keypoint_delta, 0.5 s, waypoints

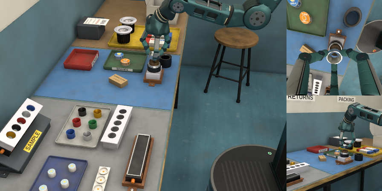R 43 620 1141, -8 100 2, 87 8 -49, 37, tips 0 -26 152, 23 13 152, -24 14 152. Base. Camera 736, 0 59 81, 100 0 0

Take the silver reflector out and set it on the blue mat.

R543519438449477488423495511t500509497i488494495m512492495
